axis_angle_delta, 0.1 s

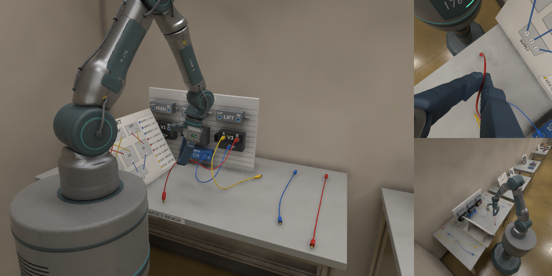R 393 -73 151, -17 20 -96, 77 64 -1, 2. Base. Camera -507 -625 593, 85 43 -31, 46 -89 3

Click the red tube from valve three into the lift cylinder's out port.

position: 0.5 0.3 -0.2; rotation: -0.01 -0.01 -1.00 9.0; gripper: 0.0
